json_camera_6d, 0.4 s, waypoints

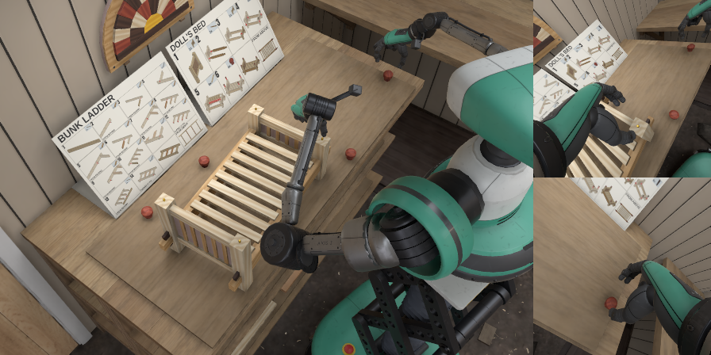R 412 -391 1750, 0 58 81, -86 -41 29, 61, tips 15 9 124, 24 85 126, 6 85 125, -10 40 66, -22 39 59. L 139 -150 1424, 22 50 84, 37 75 -55, 61, tips 15 -9 124, 24 -85 125, 6 -85 125, -10 -40 66, -21 -39 59. Base. Camera 1320, 0 -58 -82
{"right": {"position": [0.412, -0.391, 1.750], "rotation": [-0.502, 0.704, -0.503, -0.865, -0.407, 0.294], "gripper": 0.061, "thumb": [0.015, 0.009, 0.124], "index": [0.024, 0.085, 0.126], "middle": [0.006, 0.085, 0.125], "ring": [-0.010, 0.040, 0.066], "little": [-0.022, 0.039, 0.059]}, "left": {"position": [0.139, -0.150, 1.424], "rotation": [0.903, -0.429, 0.024, 0.371, 0.749, -0.549], "gripper": 0.061, "thumb": [0.015, -0.009, 0.124], "index": [0.024, -0.085, 0.125], "middle": [0.006, -0.085, 0.125], "ring": [-0.010, -0.040, 0.066], "little": [-0.021, -0.039, 0.059]}, "base": [0.000, 0.000, 0.000]}

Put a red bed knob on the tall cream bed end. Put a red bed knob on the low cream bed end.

{"right": {"position": [0.420, -0.382, 1.795], "rotation": [-0.576, 0.670, -0.468, -0.817, -0.469, 0.334], "gripper": 0.062, "thumb": [0.015, 0.008, 0.124], "index": [0.024, 0.085, 0.126], "middle": [0.006, 0.085, 0.125], "ring": [-0.010, 0.041, 0.066], "little": [-0.021, 0.039, 0.059]}, "left": {"position": [0.209, -0.140, 1.490], "rotation": [0.870, -0.456, 0.187, 0.482, 0.710, -0.513], "gripper": 0.061, "thumb": [0.015, -0.008, 0.124], "index": [0.024, -0.084, 0.125], "middle": [0.006, -0.085, 0.125], "ring": [-0.010, -0.040, 0.066], "little": [-0.021, -0.038, 0.059]}, "base": [0.000, 0.000, 0.000]}
